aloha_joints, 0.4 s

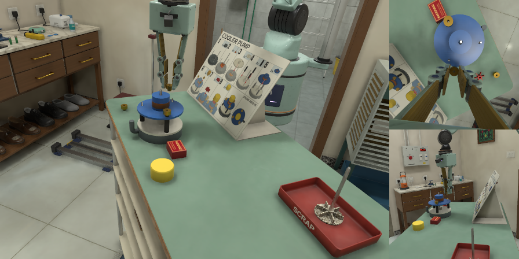R joints 24 33 107 -1 39 -30, 694 -295 159, 0 -1 -100, 12 -99 1, 22. Torso joints 158. Camera 1507 66 499, -82 -26 -50, -35 93 8
[0.413, 0.583, 1.876, -0.018, 0.683, -0.523, 0.12, 0.158]

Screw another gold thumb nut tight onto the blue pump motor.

[0.383, 0.582, 1.840, 0.003, 0.718, -0.510, 0.00, 0.158]
